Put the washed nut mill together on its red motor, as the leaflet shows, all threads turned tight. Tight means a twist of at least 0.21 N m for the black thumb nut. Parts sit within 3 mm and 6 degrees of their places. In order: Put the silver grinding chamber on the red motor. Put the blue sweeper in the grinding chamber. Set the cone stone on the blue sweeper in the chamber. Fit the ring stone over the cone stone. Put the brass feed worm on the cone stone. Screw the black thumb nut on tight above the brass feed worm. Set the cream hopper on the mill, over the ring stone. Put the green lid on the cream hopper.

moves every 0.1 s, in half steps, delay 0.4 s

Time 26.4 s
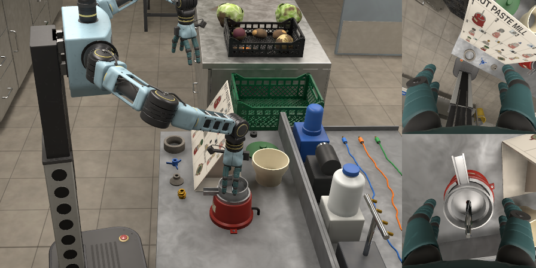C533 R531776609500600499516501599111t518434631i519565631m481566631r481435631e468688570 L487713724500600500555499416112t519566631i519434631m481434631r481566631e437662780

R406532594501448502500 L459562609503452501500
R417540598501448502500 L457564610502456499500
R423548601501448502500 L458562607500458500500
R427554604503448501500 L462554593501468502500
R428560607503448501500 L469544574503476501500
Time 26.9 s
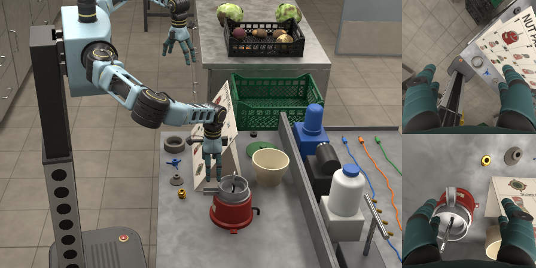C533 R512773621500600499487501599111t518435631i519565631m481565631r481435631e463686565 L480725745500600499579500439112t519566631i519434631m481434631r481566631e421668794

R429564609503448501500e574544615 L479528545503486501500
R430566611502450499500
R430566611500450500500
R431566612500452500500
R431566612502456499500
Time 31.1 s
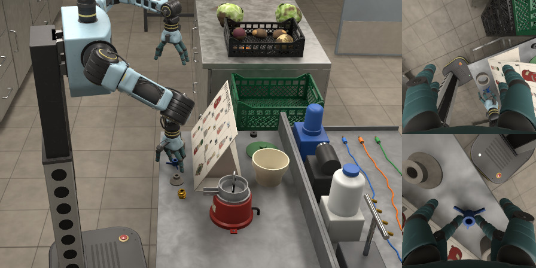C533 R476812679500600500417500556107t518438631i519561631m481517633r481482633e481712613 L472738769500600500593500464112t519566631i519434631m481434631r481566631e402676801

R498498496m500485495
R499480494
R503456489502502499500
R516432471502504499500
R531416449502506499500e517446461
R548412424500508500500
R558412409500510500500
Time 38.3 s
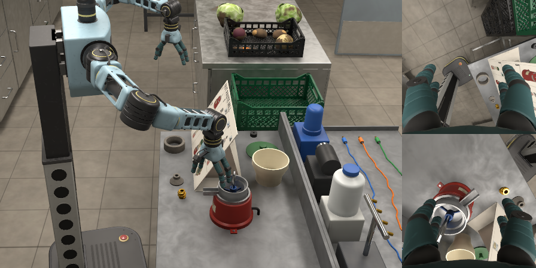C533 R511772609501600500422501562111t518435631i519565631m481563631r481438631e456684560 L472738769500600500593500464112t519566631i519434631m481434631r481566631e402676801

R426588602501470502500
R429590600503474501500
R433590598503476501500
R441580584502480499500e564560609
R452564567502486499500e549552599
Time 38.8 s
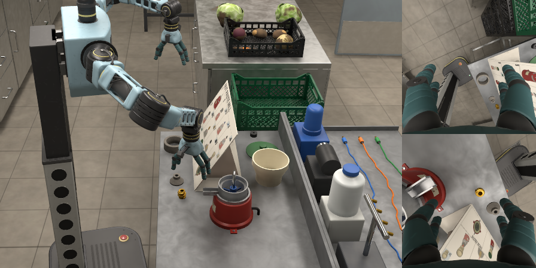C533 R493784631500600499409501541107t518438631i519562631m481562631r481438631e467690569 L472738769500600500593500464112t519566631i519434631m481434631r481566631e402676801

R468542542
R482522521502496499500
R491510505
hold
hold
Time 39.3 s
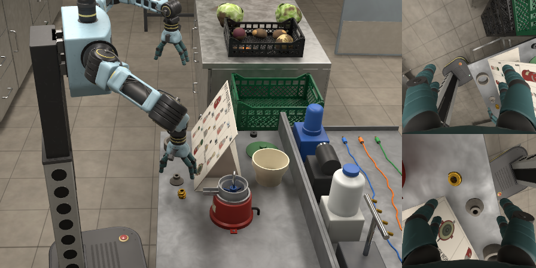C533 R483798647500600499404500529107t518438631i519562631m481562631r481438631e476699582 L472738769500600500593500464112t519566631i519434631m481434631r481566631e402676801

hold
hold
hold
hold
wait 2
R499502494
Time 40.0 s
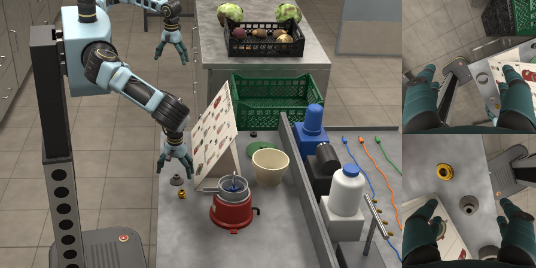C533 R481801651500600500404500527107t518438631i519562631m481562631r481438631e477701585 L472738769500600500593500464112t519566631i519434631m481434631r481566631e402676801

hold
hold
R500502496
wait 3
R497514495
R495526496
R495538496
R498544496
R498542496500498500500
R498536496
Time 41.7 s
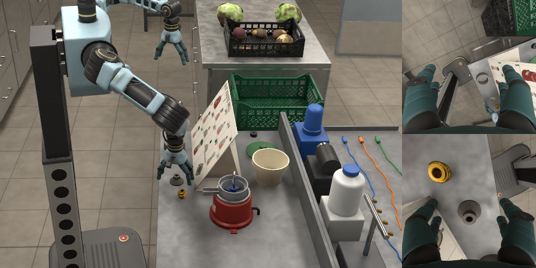C533 R481809650500600500404500526107t518438631i519562631m481562631r481438631e477705588 L472738769500600500593500464112t519566631i519434631m481434631r481566631e402676801

R498502496m500493500r500505500
Rm500486503r500513502
Rm500480504r500521504
Rm500480502r500521503
Rm500480501r500521501
Rm500480500r500520500
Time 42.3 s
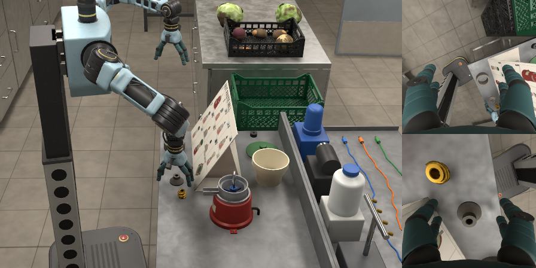C533 R481810650500600500404500526107t518438631i519562631m481559631r481440631e477705588 L472738769500600500593500464112t519566631i519434631m481434631r481566631e402676801

Rm500482499r500520498
Rm500484499r500518498
Rm500484498r500516498
Rm500486498r500514498
Rm500486498r500514498
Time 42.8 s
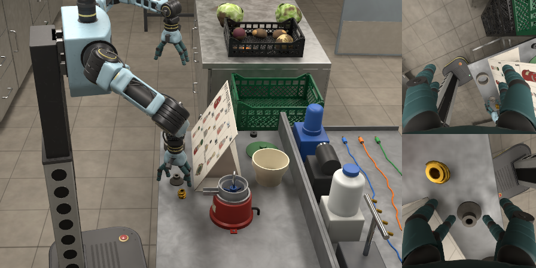C533 R481810650500600500404500526107t518438631i519562631m481532634r481468634e477705588 L472738769500600500593500464112t519566631i519434631m481434631r481566631e402676801

Rm500485497r500515497
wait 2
R500478496
R504452491
R521420475e509452484
R538398457e502436467
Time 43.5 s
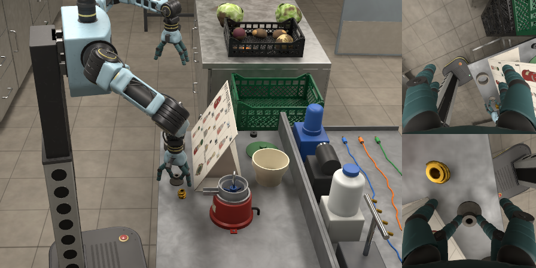C533 R481810650500600500404500526107t518438631i519562631m481520634r481481634e477705588 L472738769500600500593500464112t519566631i519434631m481434631r481566631e402676801

R556390440500502500500e494428455
R567390427
R573392421
R577394420
R579396419
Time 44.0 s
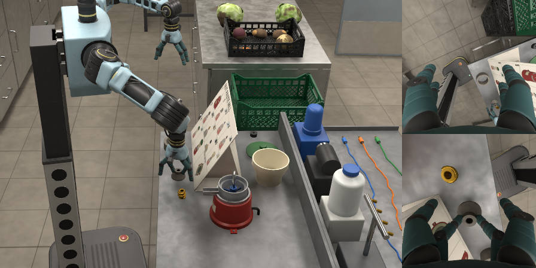C533 R483800648500600500404500526107t518438631i519562631m481520634r481482635e476699583 L472738769500600500593500464112t519566631i519434631m481434631r481566631e402676801

R579398416500502500500
R581400415
R586404415
R589410413
R594418410500502500500
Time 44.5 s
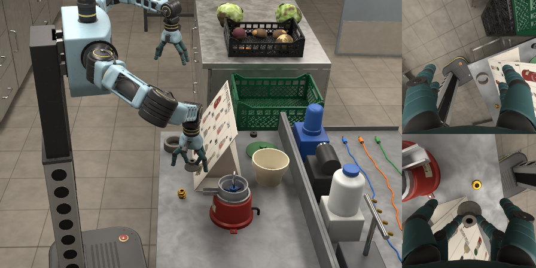C533 R497779634500600500404500527107t518438631i519562631m481520634r481481635e467687569 L472738769500600500593500464112t519566631i519434631m481434631r481566631e402676801

R601434409
R603452410e545486532
R591478421e551490539
R574500435e552496542
R545510457e547498536
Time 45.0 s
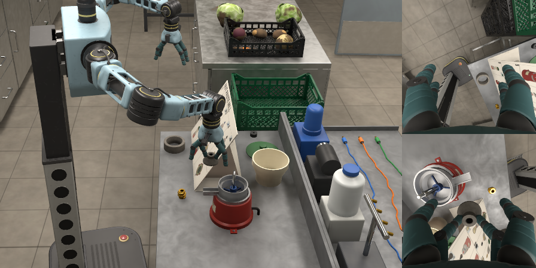C533 R514760618500600500404500528107t518438631i519562631m481520634r481481635e460682562 L472738769500600500593500464112t519566631i519434631m481434631r481566631e402676801

R523510476
hold
hold
hold
R498502496499502498500
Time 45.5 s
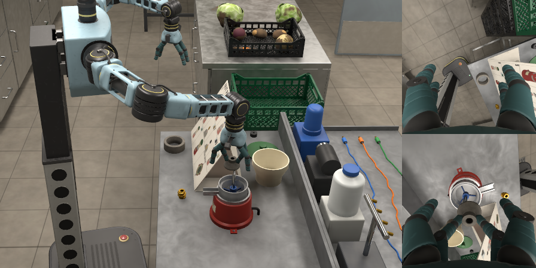C533 R531756604499600501404499529107t518438631i519562631m481520634r481481635e463680565 L472738769500600500593500464112t519566631i519434631m481434631r481566631e402676801

hold
hold
R497500495500500500500
hold
hold
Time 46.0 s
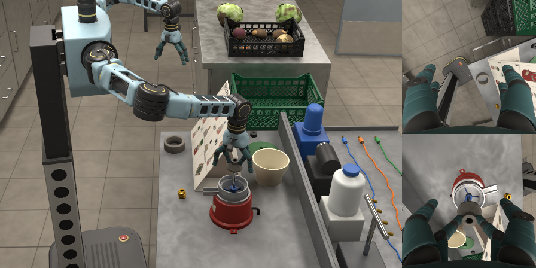C533 R532756604500600500404500529107t518438631i519562631m481520634r481481635e464680565 L472738769500600500593500464112t519566631i519434631m481434631r481566631e402676801

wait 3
R496502497
hold
hold
R496508497
R497516495
R497526495
R497534495
R498556496
R498576496
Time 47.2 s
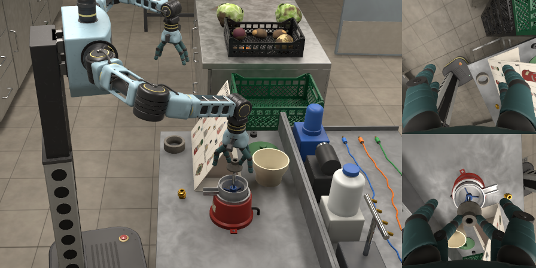C533 R532756604500600500404500529107t518438631i519562631m481520634r481481635e464680565 L472738769500600500593500464112t519566631i519434631m481434631r481566631e402676801

R498590496
R496588497
R496574497
R496556497
R496534497
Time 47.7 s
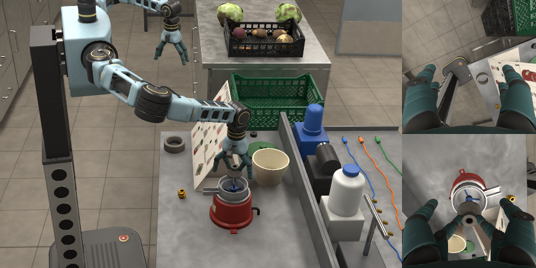C533 R532764604500600500404500529107t518438631i519562631m481520634r481481635e465682567 L472738769500600500593500464112t519566631i519434631m481434631r481566631e402676801

R496518497
hold
hold
hold
hold
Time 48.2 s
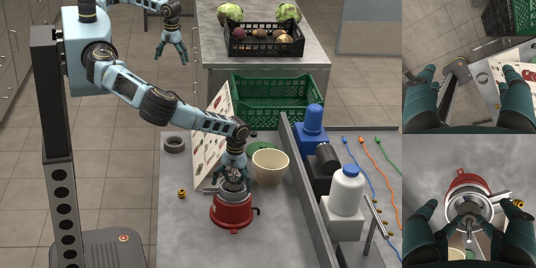C533 R532777604500600500404500529107t518438631i519562631m481520634r481481635e468687570 L472738769500600500593500464112t519566631i519434631m481434631r481566631e402676801

Rm500493498r500507498
R498504496500502500500m500499500r500499500
Rt500498500i500502500m500502500r500498500
R498500496500498500500t500496500i500504500m500504499r500496499
R496480497500496500500i500504500m500514497r500487497
R496458502500490500500m500531495r500470495
R495444521500480500500m500536496r500464496
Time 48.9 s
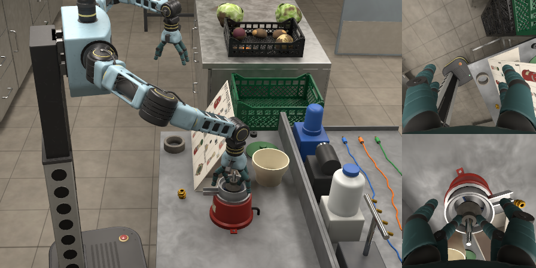C533 R532778604500600500405500530107t518438631i519562631m481520635r481480635e468687570 L472738769500600500593500464112t519566631i519434631m481434631r481566631e402676801

R491444541500470500500m500532498r500467498
R475456563500460500500m500519499r500480499
R455470577501454502500e529486528
R424484578501450502500t500503500i500497500m500502500r500498500
R398492571501448502500t500504500i500496500
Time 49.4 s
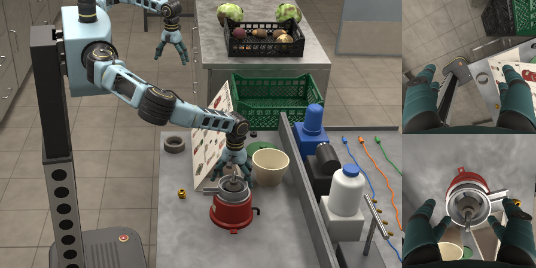C533 R532772605500600500403500524111t518434631i519566631m481549631r481451632e467685569 L472738769500600500593500464112t519566631i519434631m481434631r481566631e402676801

R376500565500450500500
R369506564500452500500
R371514572501452502500
R381524583501452502500
R399534598501454502500e566514567
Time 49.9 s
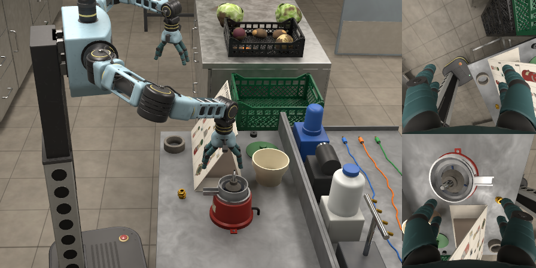C533 R521767620500600500400500493110t518437631i519563631m481562631r481438631e467683568 L472738769500600500593500464112t519566631i519434631m481434631r481566631e402676801

R417542611501456502500e587520596
R436548621501458502500e598524622
R448552626501460502500e596534639
R460554631501464502500e587538648
R465556633503466501500e574542658
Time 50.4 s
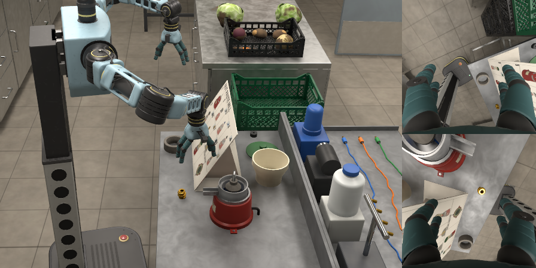C533 R499770637501600499407501462108t518438631i519562631m481562631r481438631e466684568 L472738769500600500593500464112t519566631i519434631m481434631r481566631e402676801

R467556636503466501500
R467554636502466499500
R464554635502468499500
R462554635502468499500
R461552633502470499500
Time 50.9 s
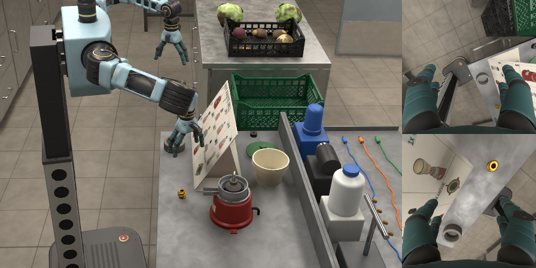C533 R490780662500600499420499440108t518438631i519562631m481562631r481438631e481689588 L472738769500600500593500464112t519566631i519434631m481434631r481566631e402676801

R458552632504472498500
R457550630504474498500
R457550626502476499500
R463544609502480499500
R472534586502486499500
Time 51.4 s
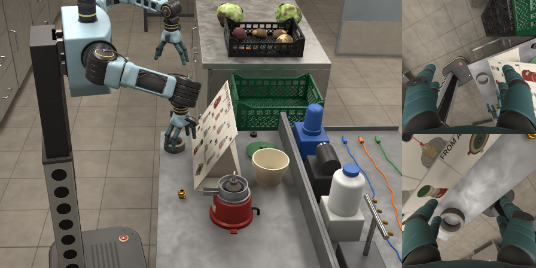C533 R484791688500600498435499424108t518438631i519562631m481562631r481438631e487698615 L472738769500600500593500464112t519566631i519434631m481434631r481566631e402676801

R481522553
R491510525502496499500
hold
hold
hold
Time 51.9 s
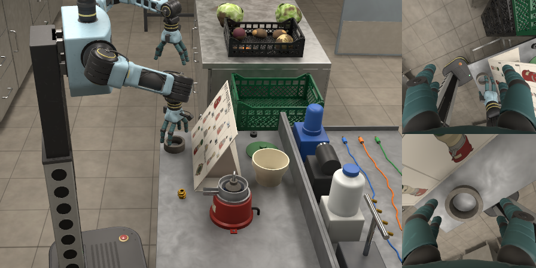C533 R477799711500600499446499416108t518438631i519562631m481562631r481438631e480707639 L472738769500600500593500464112t519566631i519434631m481434631r481566631e402676801

R497500495502500499500
hold
hold
R499500494
hold
hold
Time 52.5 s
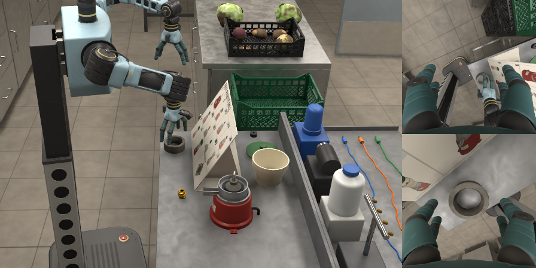C533 R476800714500600500447499415108t518438631i519562631m481562631r481438631e479708642 L472738769500600500593500464112t519566631i519434631m481434631r481566631e402676801

R501514493t500504501i500495501m500494501r500505501
R502526492t500514503i500479504m500479504r500521504
R501540490t500506501i500491502m500491502r500509502
R500546491t500516502i500476502m500476502r500524502
R498544492t500494498i500509497m500509497r500491497
R499534494
R498528492i500515497m500515497r500486497
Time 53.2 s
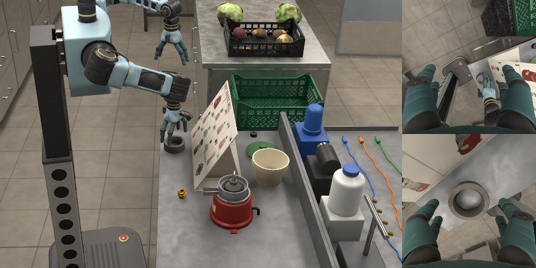C533 R477801713500600500447500415099t518442632i519557632m481557632r481443632e478709642 L472738769500600500593500464112t519566631i519434631m481434631r481566631e402676801

Ri500508498m500508498r500492498
R497504495i500503499m500503499r500497499
hold
Ri500499500r500501500
hold
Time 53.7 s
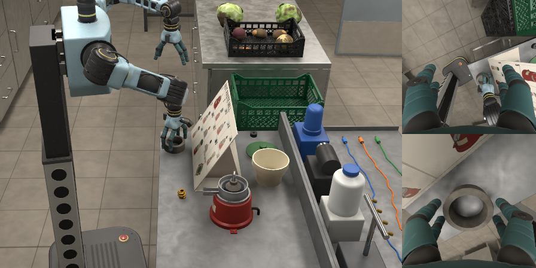C533 R477809713499600500447499415098t518442631i519557632m481556632r481443632e475713644 L472738769500600500593500464112t519566631i519434631m481434631r481566631e402676801

hold
hold
hold
R500498496
hold
hold
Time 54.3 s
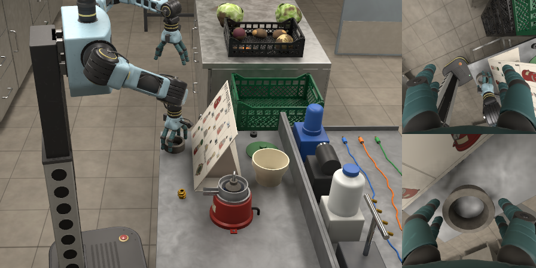C533 R477810713500600500447500415102t518441631i519559631m481559631r481441631e475713644 L472738769500600500593500464112t519566631i519434631m481434631r481566631e402676801

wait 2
Rt500505500i500494500m500494500r500506500
hold
Rt500505500m500494500
Rt500505500i500494500m500494500r500505500
Rt500505500i500494500m500494500r500505500
Rt500505500i500494500m500494500r500505500
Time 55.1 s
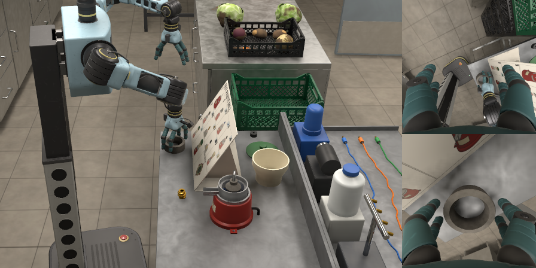C533 R477810713500600500447500415097t518443631i519557631m481557631r481443631e475713644 L472738769500600500593500464112t519566631i519434631m481434631r481566631e402676801

Rt500505500i500494500m500494500r500505500
Rt500505500i500499500m500499500r500505500
Rt500506500i500490501m500489501r500510501
Rt500521499i500467497m500467497r500532497
Rt500534495i500447487m500447487r500551488
Rt500538492i500442481m500441481r500558482
R496488493
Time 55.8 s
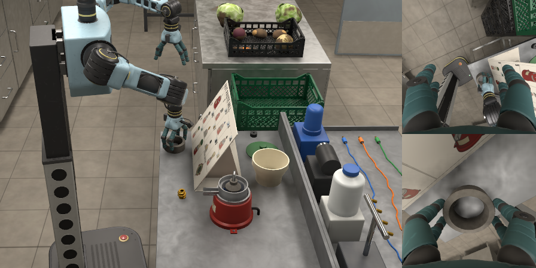C533 R477810713500600500447500415080t518452631i519549631m481549631r481451631e475713644 L472738769500600500593500464112t519566631i519434631m481434631r481566631e402676801

R497466490
R505444475501500497500m500443481
R516426450
R527418419
R536418394e546442421
R541422378e541440407
R543428370e532440403
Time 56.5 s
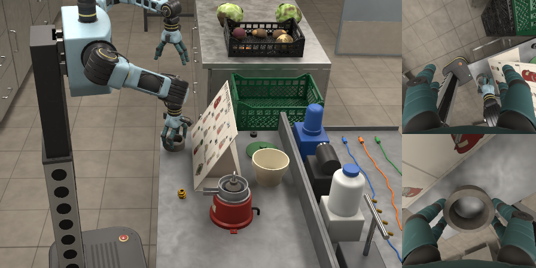C533 R477806712500600500447500415075t519455631i519546631m481547631r481453631e477711643 L472738769500600500593500464112t519566631i519434631m481434631r481566631e402676801

R544430367
R542430368
R543428370
R545428369498498501500
R547430368
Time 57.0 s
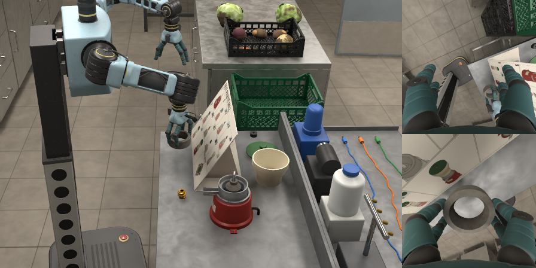C533 R484791695501600501447501415075t519455631i519546631m481547631r481453631e486699623 L472738769500600500593500464112t519566631i519434631m481434631r481566631e402676801

R547430368
R551432368
R554434368e463458420
R559436370 Le506496499
R562440371
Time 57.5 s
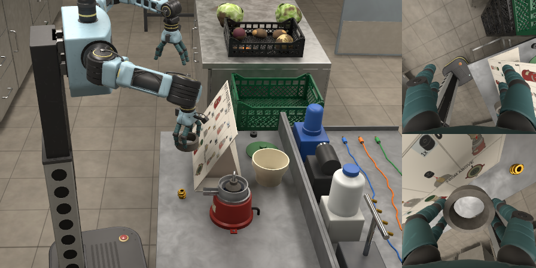C533 R493777671501600501448501415075t519455631i519546631m481547631r481453631e485688597 L472738769500600500593500464112t519566631i519434631m481434631r481566631e402676801

R567442372
R573446374
R581450376
R587456380
R593466381
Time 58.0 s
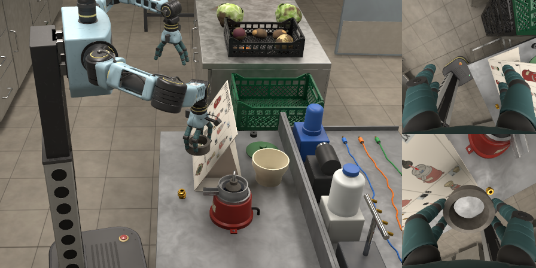C533 R503764647501600501448501415075t519455631i519546631m481547631r481453631e474680576 L472738769500600500593500464112t519566631i519434631m481434631r481566631e402676801

R596478384
R590492394
R575502412
R554508436
R529506461
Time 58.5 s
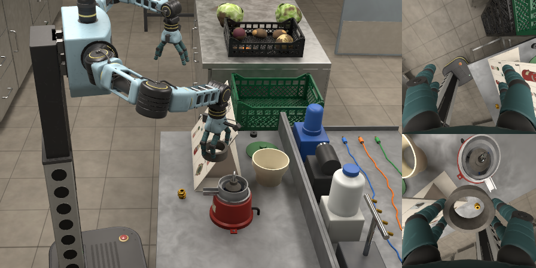C533 R519755624500600500448500415075t519455631i519546631m481547631r481453631e465679567 L472738769500600500593500464112t519566631i519434631m481434631r481566631e402675801

R512504480
hold
hold
hold
hold
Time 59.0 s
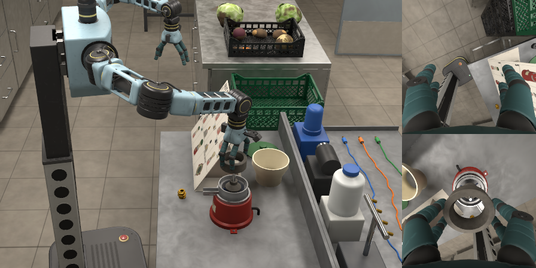C533 R533755608500600500448500415075t519455631i519546631m481547631r481453631e466679567 L472738769500600500593500464112t519566631i519434631m481434631r481566631e402675801

hold
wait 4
R496500493
hold
hold
R495500496t499537493i501444481m501443481r501556482
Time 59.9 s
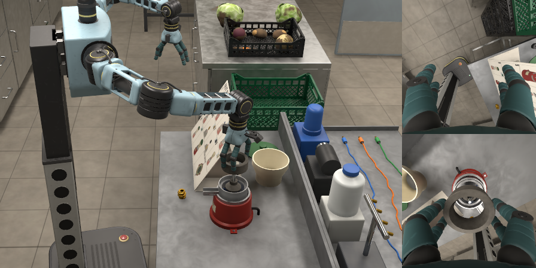C533 R533755608500600500448500415075t519455631i519546631m481547631r481453631e466679567 L472738769500600500593500464112t519566631i519434631m481434631r481566631e402675801

Ri501444481m501443481r501556482
Ri501444481m501443481r501556482
Ri501444481m501443481r501556482
R498502496i501444481m501443481r501556482
R497516495i501444481m501443481r501556482
R497534495i501444481m501443481r501556482
R497566495i501444481m501443481r501556482e543514541
R498590496i501444481m501443481r501556482
R498596496i501444481m501443481r501556482
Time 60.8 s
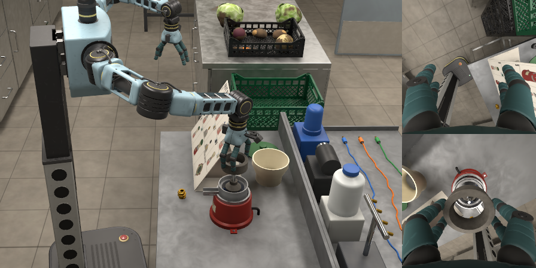C533 R533755608500600500448500415075t519455631i519546631m481547631r481453631e466680567 L472738769500600500593500464112t519566631i519434631m481434631r481566631e402675801

R498586496i501444481m501443481r501556482
R496568497i501444481m501443481r501556482
R496550497i501444481m501443481r502556482
R495530496i502444481m502443481r502556482
Ri502444481m502443481r502556482
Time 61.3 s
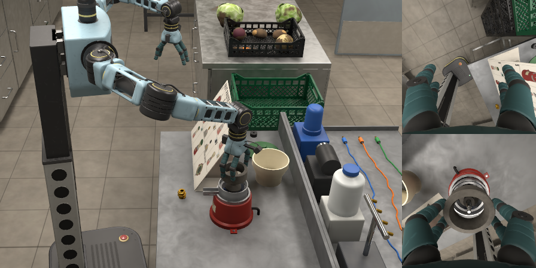C533 R534767608500600500448500415075t519455631i519546631m481547631r481453631e469682570 L472738769500600500593500464112t519566631i519434631m481434631r481566631e402675801

Ri502444481m502443481r502556482
Ri502444481m502443481r502556482
Ri502444481m502443481r502556482
Ri502444481m502443481r502556482
R495504496t499528497i501456490m501455491r501545491
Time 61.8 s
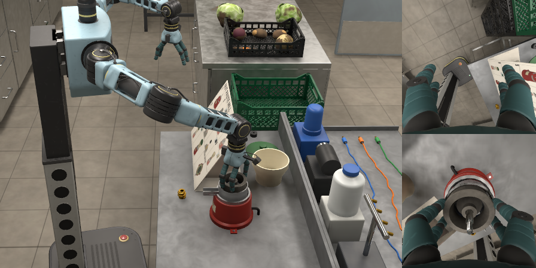C533 R534777608500600500448500415075t519455631i519546631m481547631r481453631e471686572 L472738769500600500593500464112t519566631i519434631m481434631r481566631e402675801

Rt500510500i501484500m501484500r501516500
R495502496502502499500t500499500i500501500m500501500r500499500
Rt500497500i500503500m500503500r500497500
R498498496502500499500t500495500i500505500m500505500r500495500
R498478496t500486500i500513500m500513500r500487500
R495456498500504500500i500513500r500487500
R480442509500514500500t500492500i500507500m500507500r500493500
R461444521500526500500t500499500m500501500r500499500
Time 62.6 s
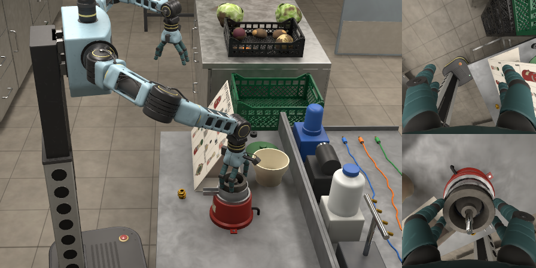C533 R533777608500600500447500415081t519452631i519549631m481550631r481450631e471686572 L472738769500600500593500464112t519566631i519434631m481434631r481566631e402675801

R438460536500538500500m500498500r500503500
R420482546500546500500r500502500
R411502550501550502500
R408518548501552502500e513498511
R409534542501552502500
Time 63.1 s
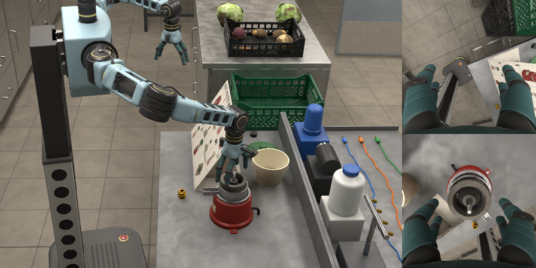C533 R530769610501600500441501419104t519440631i519560631m481560631r481439631e468683569 L472738769500600500593500464112t519566631i519434631m481434631r481566631e402675801

R413546536501552502500
R417558527501552502500
R420568521503552501500
R422580515503552501500
R423590512503552501500
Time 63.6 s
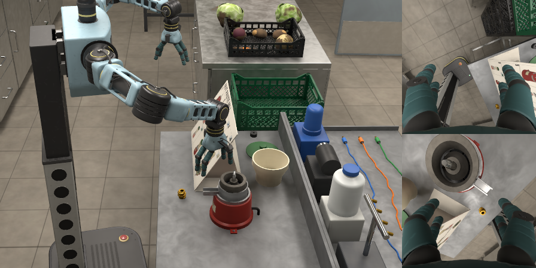C533 R514770620501600500418501443103t519440631i519559631m481559631r481441631e464682566 L472738769500600500593500464112t519566631i519434631m481434631r481566631e402675801

R420602512501552502500
R418606513501550502500
R428598510500542500500
R439582508502532499500
R459554504502520499500e533526539
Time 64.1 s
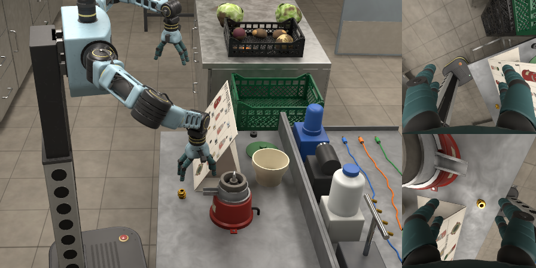C533 R498786625500600500402500478103t519440631i519559631m481559631r481441631e464687566 L472738769500600500593500464112t519566631i519434631m481434631r481566631e402675801

Re526518531
hold
R495506496
hold
hold
